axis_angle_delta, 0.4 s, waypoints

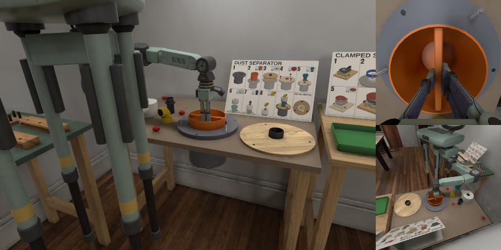R 385 -398 46, 0 0 -100, -90 43 0, 13. Base. Camera -599 -297 437, 92 -1 -40, -3 -100 -5

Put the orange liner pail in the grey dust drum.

position: 0.0 0.0 -3.7; gripper: 0.0
